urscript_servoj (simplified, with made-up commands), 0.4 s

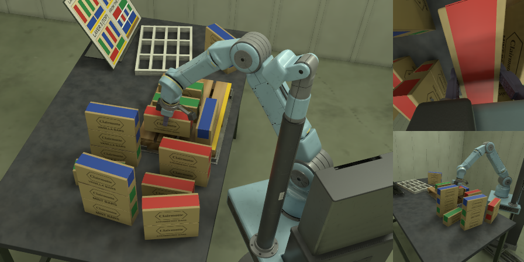R joints -31 35 12 102 -16 40 -26, 472 351 864, 8 15 -99, 86 -50 0, 57. Torso joints 438. Base. Camera -735 663 2072, 66 -24 -71, -31 -95 3
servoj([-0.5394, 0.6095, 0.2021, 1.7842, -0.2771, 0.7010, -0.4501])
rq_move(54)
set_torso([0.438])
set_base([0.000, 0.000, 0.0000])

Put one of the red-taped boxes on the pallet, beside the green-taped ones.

servoj([-0.5524, 0.6124, 0.1902, 1.7851, -0.2877, 0.6956, -0.4366])
rq_move(86)
set_base([0.000, 0.000, -0.0001])
